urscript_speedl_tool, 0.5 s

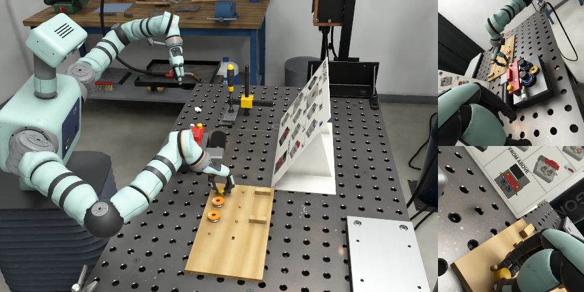R -35 787 943, 0 100 0, 100 0 1, 13, tips 12 26 105, 18 51 106, 4 51 106. L -181 622 1380, 0 100 0, -37 0 93, 18, tips 12 -18 104, 13 -61 106, 5 -36 62. Camera 814, -3 55 83, 100 5 0

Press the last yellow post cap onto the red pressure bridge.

speedl(in_tool([0.004, 0.000, -0.042, 0.00, 0.00, 0.00]), a=5) # right
rq_move(255) # right
set_thumb([0.003, 0.031, -0.014]) # right
set_index([-0.001, -0.023, -0.009]) # right
set_middle([0.000, -0.010, -0.004]) # right
speedl(in_tool([0.000, 0.000, 0.000, 0.00, 0.00, 0.00]), a=5) # left
rq_move(200) # left
set_thumb([0.000, 0.000, 0.000]) # left
set_index([0.000, 0.000, 0.000]) # left
set_middle([0.000, 0.000, 0.000]) # left
